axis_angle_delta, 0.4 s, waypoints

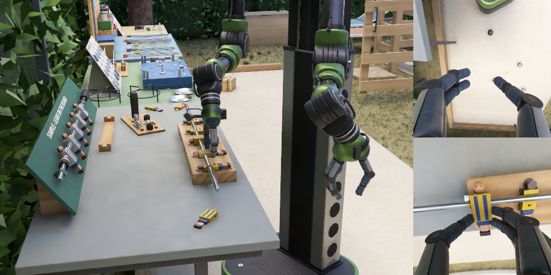R 449 74 924, 0 -1 -100, -50 -86 1, 26, tips 0 -21 144, 12 23 146, -12 21 146. L 382 540 935, 0 0 -100, -87 50 0, 41, tips 0 30 146, 12 -29 147, -12 -29 146. Base. Camera 1356 1241 1514, -57 -75 -35, -79 61 -3

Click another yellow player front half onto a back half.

right position: -0.4 0.5 -1.5; rotation: 0.19 0.22 0.96 0.5; gripper: 1.2; thumb: 0.0 0.6 -0.2; index: 0.0 -0.7 -0.2; middle: 0.0 -0.4 -0.1
left position: 0.0 0.0 0.0; gripper: 4.2; thumb: 0.0 -0.1 0.0; index: 0.0 0.0 0.0; middle: 0.0 0.1 0.0
base: 0.0 0.0 0.0
